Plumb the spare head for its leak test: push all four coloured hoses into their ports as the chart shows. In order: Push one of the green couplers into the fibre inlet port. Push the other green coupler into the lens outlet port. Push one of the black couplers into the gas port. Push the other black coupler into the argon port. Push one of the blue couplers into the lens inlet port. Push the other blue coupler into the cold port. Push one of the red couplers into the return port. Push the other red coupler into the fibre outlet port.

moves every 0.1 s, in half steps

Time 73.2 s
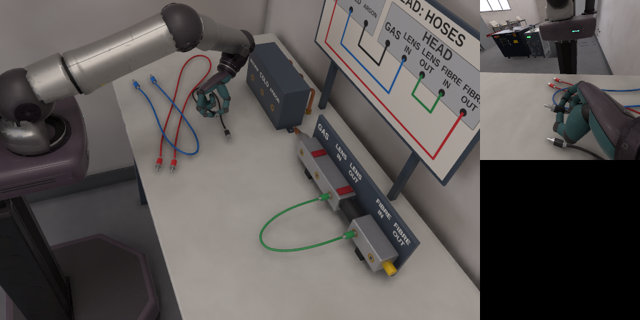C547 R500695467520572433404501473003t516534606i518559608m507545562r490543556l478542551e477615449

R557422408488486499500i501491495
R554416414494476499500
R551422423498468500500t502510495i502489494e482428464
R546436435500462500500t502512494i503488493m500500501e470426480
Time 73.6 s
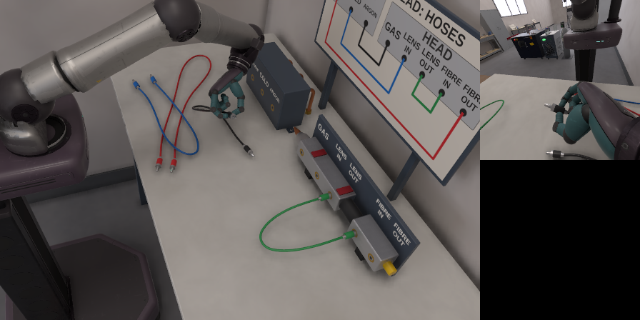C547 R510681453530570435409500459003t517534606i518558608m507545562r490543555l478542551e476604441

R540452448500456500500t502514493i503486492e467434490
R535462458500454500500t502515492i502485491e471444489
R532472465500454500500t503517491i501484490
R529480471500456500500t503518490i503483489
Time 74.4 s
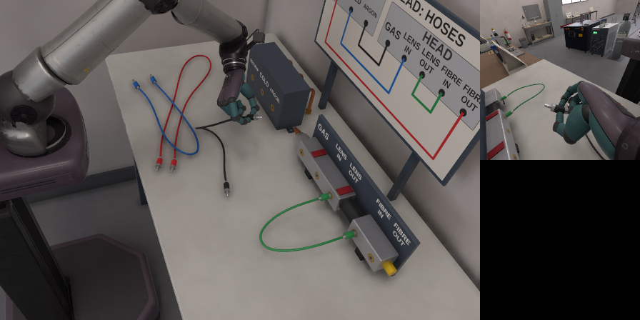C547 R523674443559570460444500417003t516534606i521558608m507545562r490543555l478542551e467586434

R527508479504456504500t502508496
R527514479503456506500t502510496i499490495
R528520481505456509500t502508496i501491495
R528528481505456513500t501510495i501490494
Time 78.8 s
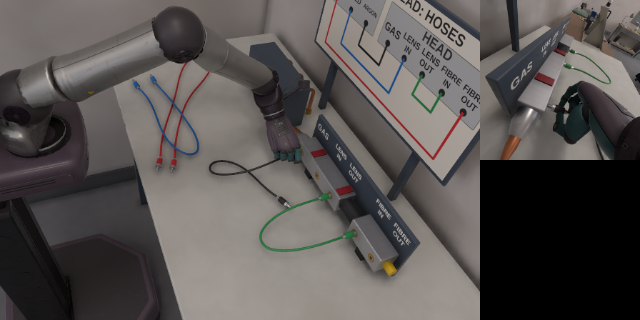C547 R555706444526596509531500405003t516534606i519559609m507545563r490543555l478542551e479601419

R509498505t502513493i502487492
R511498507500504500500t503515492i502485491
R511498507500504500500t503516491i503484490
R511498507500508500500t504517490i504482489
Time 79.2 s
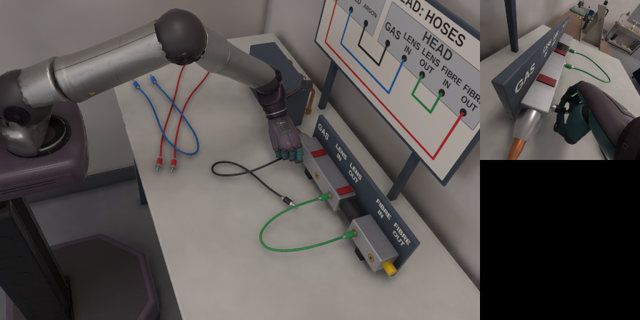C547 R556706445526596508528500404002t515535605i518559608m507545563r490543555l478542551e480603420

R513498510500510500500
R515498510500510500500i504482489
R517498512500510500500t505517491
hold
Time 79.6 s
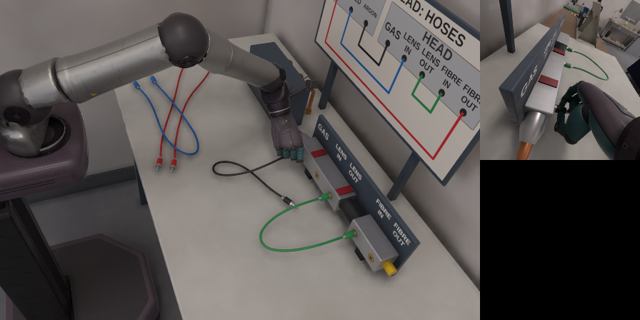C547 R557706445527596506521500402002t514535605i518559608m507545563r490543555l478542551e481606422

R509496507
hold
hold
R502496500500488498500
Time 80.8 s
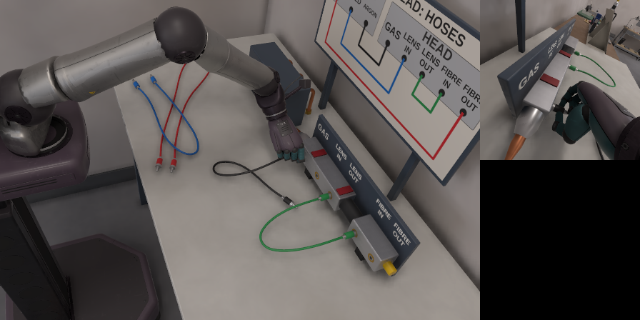C547 R557706445526596510536500407003t518534606i518558609m507545563r490543555l478542551e479601419

R494498497t501509496i502490495
R496500500t499500500i500499500
R498500500t500498500i500502500
Rt500496500i500504499
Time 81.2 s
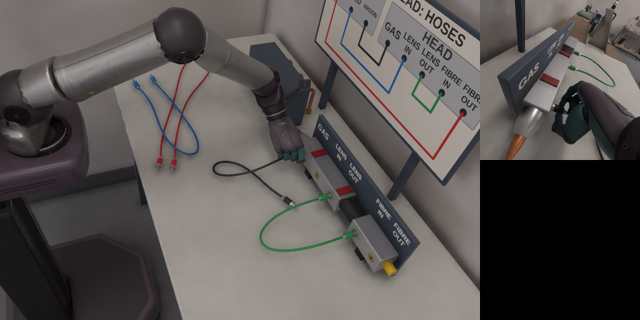C547 R556706445526596510535500406006t518532607i518561609m507545563r490543555l478542551e479601419

Rt499493498i499509498m500499503r500499502l500499501
Rt499492500i499509498m500499507r501496504l501497503
Rt499497500i499505499m500498507r500499505l501498505
Rt500500501i500501500m500500506r500499503
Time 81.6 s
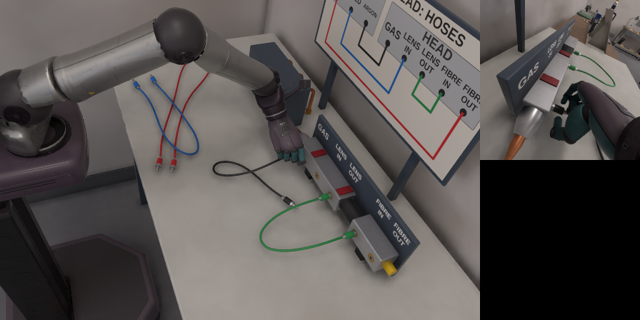C547 R556706445526596510535500406016t517525606i517569607m507543570r490541560l479539555e479601419

Ri500499500m500500504r500501504l500500502
Rm499500503r500500504l500500502
Ri500499500
R496494500m500500501r500500502l500500502
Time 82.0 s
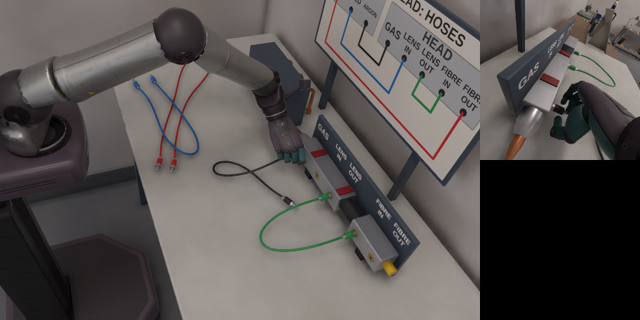C547 R557706445526596510535500406015t517526606i517568607m506543574r490541564l478539557e479602419

R485476494r500500502
R471452487500502500500r500499501l500500502
R455432469503516494500r500499501
R447424452504534486500l501500501
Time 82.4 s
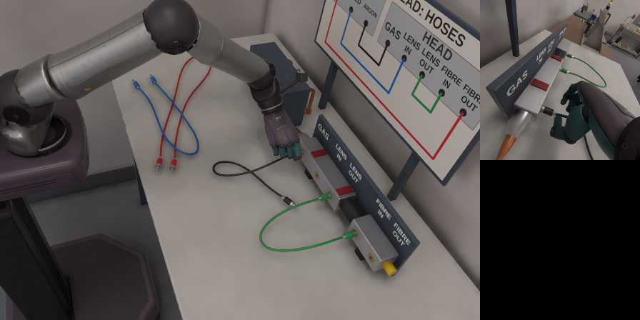C547 R551698442529595509531500405015t517526606i517568607m506543574r490540566l478539559e476595417

R450440440504554478500
R459462435503564474500
R471492436499572472500
R481514439497572472500
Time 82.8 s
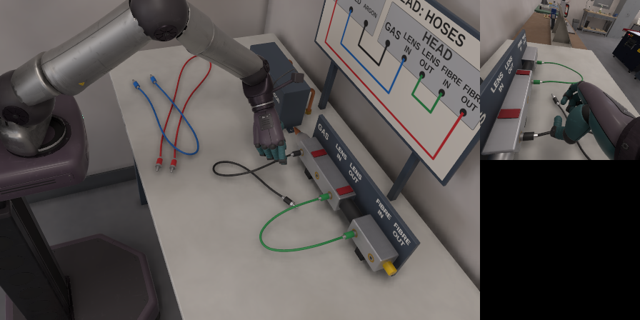C547 R546692430545589496492500400015t517526606i517568607m506543574r490540566l479539559e472588416

R488538444493574471500
R495554451491572473500
R502562462489568475500
R507562471487564476500
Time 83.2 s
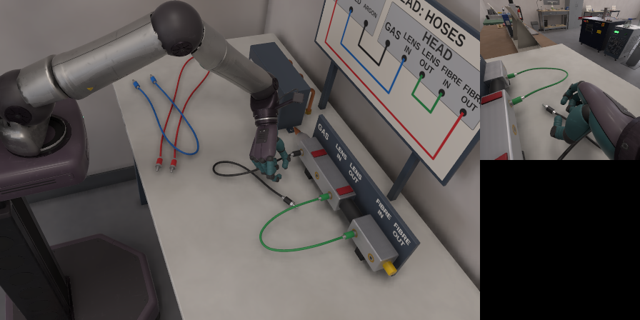C547 R546701421552580471451500413015t517526606i517568607m506543574r490540566l479539559e478600422

R508554483488552483500
R507544489489540487500
R503526494493524491500
hold
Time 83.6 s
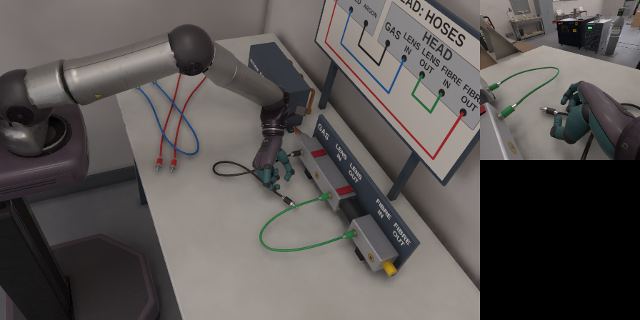C547 R547708419549574454432500426015t517526606i517568607m506543574r490540566l479539559e483614427

hold
hold
hold
R503502492506498505500
R506506485511498509500
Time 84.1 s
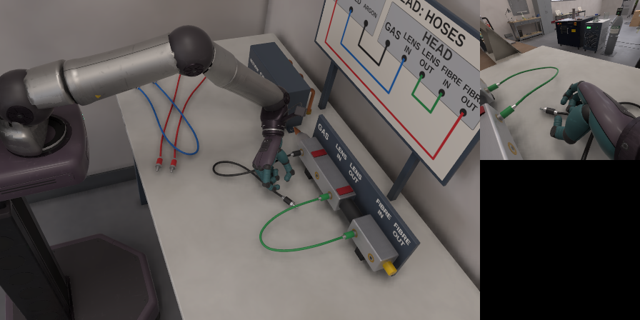C547 R547708419549574455432500426015t517526606i517568607m506543574r490540566l479539559e483615427

R511510477514498516500
R513516471518498520500
R516524470518498520500
R513532471516496516500
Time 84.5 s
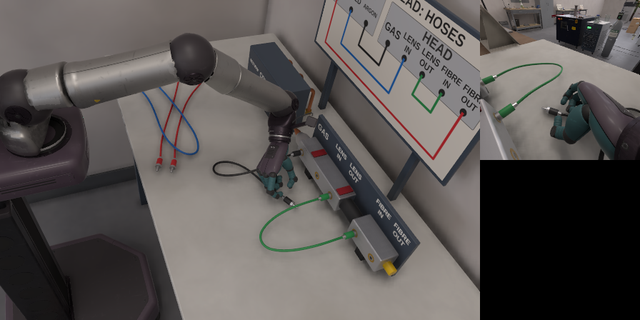C547 R549711415541583463433500426015t517526606i517568607m506543574r490540566l479539559e485616421

R510536481
R508532487
R503520494
R500508496500500500500
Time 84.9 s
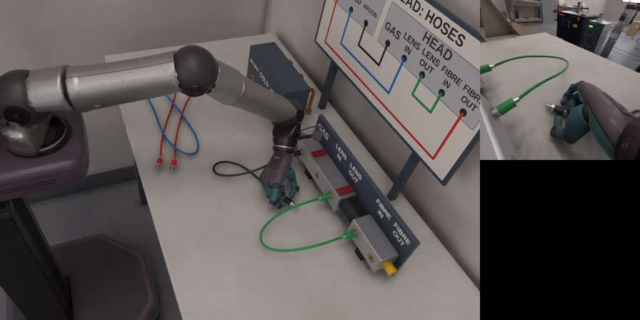C547 R551717412538586467434500425015t517526606i517568607m506543574r490540566l479539559e486621419

hold
hold
hold
hold
R498500500t500505500i500495500
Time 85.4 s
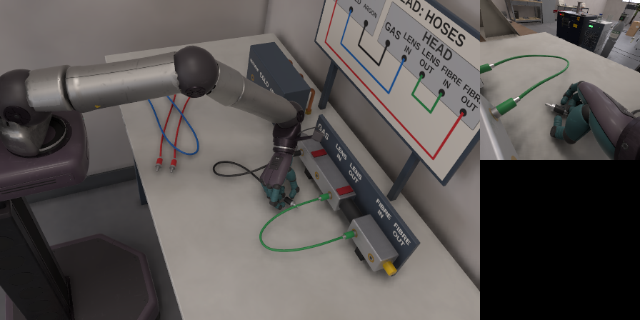C547 R551717412538586467434500425015t517526606i517568607m506543574r490540566l479539559e486621419

R498502500
R498504500i500495500
Ri500495500
Rt500501500i500495500
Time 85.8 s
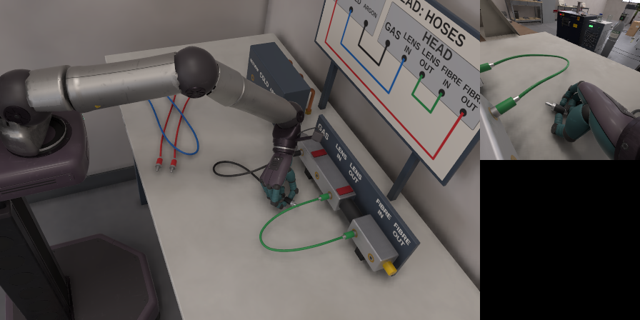C547 R551718412538586467434500425007t517531606i518562608m506543574r490540566l479539559e486621419

Rt500502500i500495500
Rt500499500i500499500
Rt500505498i501494497m500500499r500500499l500500499
Rt501511495i502489494m500500497r500500497l500500497
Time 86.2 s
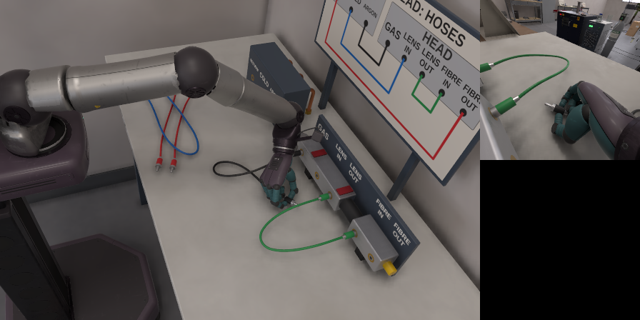C547 R551718412538586467434500425005t517531606i518559608m506543574r490540566l479539559e486621419

Rt502515493i503486492
Rt501511496i502490495m500500497r500500497l501500497
Rt500506498i501493497m500500497r500500497
R498494500m500500497r500500497l501501498
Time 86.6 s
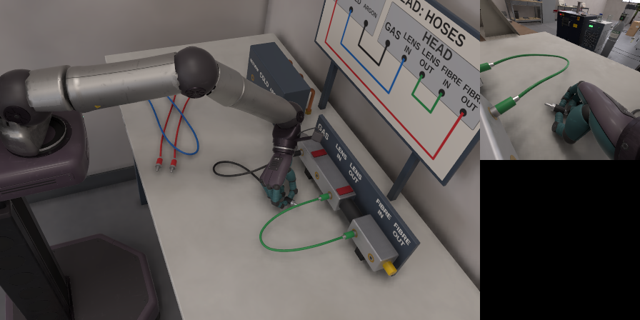C547 R551718412538586467434500425003t518533606i518558608m507543570r490540562l479539556e486621419

R500488498t501508496i502491496m500500497r500500497l500500498
R502476496t501507496i502492496m500500497r500500497l500500498
R503468494t501507497m500500497l500500498
R500472496i501492496m500500497r500501498l500501498
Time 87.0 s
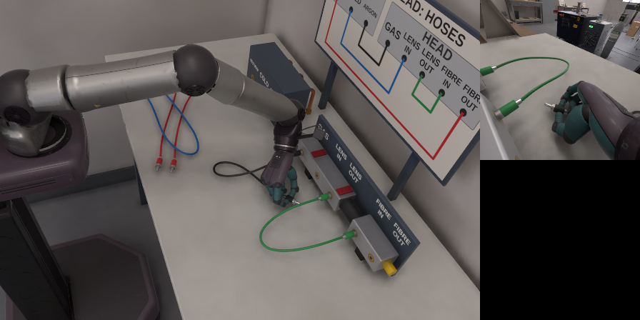C547 R552715412538586467434500425003t518533606i519558608m507543566r491540558l479540553e486619419

Rm500501498
hold
Rm500501499r499501499l500501499
hold
R498496498r499501499
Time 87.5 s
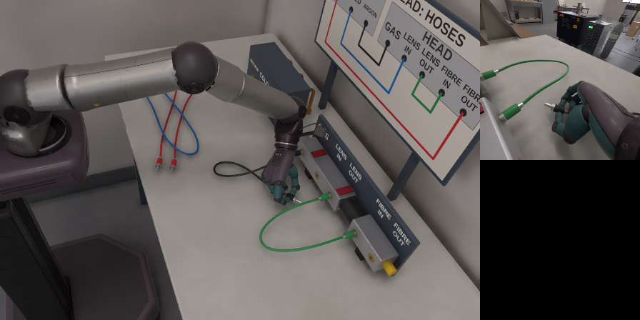C547 R552713412538586467434500425004t518533606i519558608m507545563r490541557l478541551e486618419

R498484498498492498500t500508496i501491495r500502499
R498470500496484496500
R496452502495472491500t501508496
R492444503493464489500
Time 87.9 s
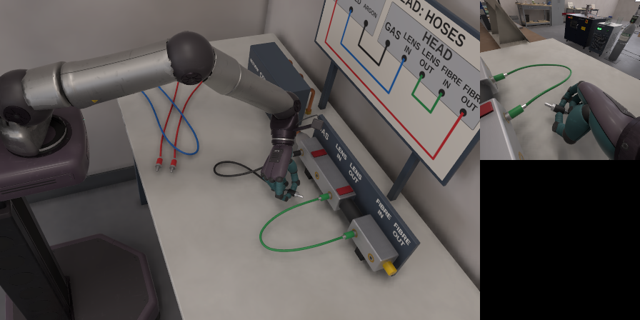C547 R552707412544584470443500418004t518533606i518558608m507545563r490543556l478541551e484612418

R489444509493460489500
R486450517493458489500
R483458524495458489500t501509496i502490495
R480464530495458489500t501508496i502491495
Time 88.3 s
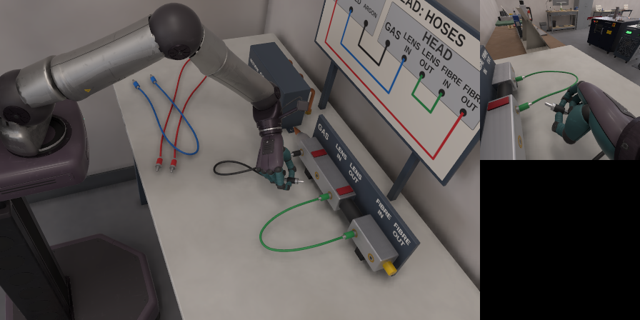C547 R550699415556580479466500406004t518533606i518558608m507545563r490543556l478541551e478599418

R480468534497456490500
R480472536497456490500t500508496
R478472538499456488500
R477474542499456490500
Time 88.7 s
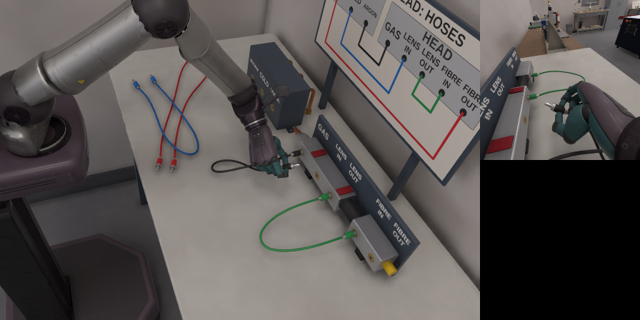C547 R547694423565575495492500400004t518533606i519558608m507545563r490543556l478541551e472589419

R477474546501456490500
R474476553501456490500
R469478563501456490500
R465480575501456492500
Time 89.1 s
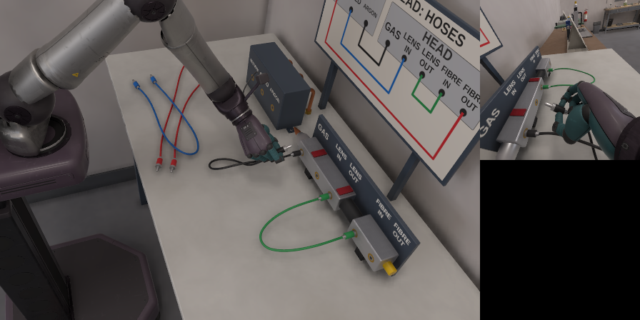C547 R542690433569572513519500402004t517533606i519558608m507545563r490543556l478541551e466582420

R462484590503458494500
R458488604502460496500
R455496614502464498500
R452502619500470502500
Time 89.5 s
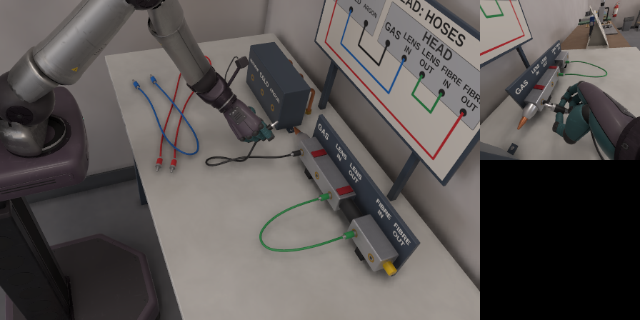C547 R535688452565570530541500409003t517533606i519558608m507545563r490543556l478541551e463579424

R454512620495478507500
R456522618492484513500
R461534612490494521500
R468546603487504529500
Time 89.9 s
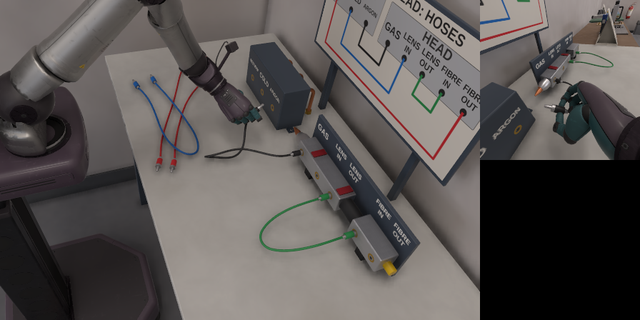C547 R527693473556577531549500413003t516534606i519558608m507545563r490543556l478541551e463582433

R482554591484512534500
R497554576482516536500
R518546558484516534500
R533538544486516533500
